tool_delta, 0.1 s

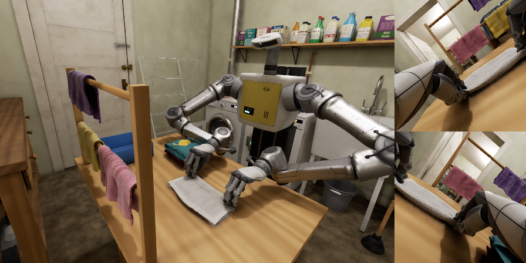R -3 426 661, -40 82 -41, -58 -57 -58, 1, tips 16 38 135, 27 54 136, 7 57 136, -11 53 130. L 125 426 514, -46 81 -35, 65 58 49, 0, tips 17 -39 135, 25 -56 136, 7 -56 137, -11 -50 130. Base. Camera 1252, 1 34 94, 100 -4 0

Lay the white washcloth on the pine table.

R500500500501499500499t503523491i496489495m499491496r500501500 L500500500498500500499t502480493i498511496m499508496r500498501 B500500500
